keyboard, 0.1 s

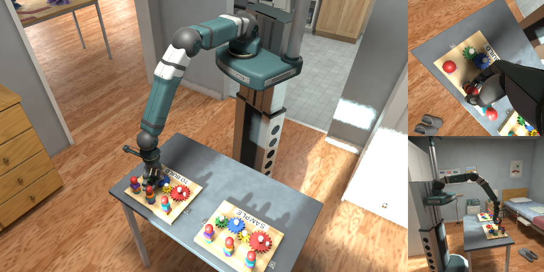R -238 913 712, -28 80 -53, 38 60 71, 24, tips 16 24 125, 22 60 126, 4 64 125. Base. Camera 1020, -1 67 74, 100 2 0

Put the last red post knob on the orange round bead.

> a1 q9 z6 thumb 0 -2 0 index 0 3 0 middle 0 2 0
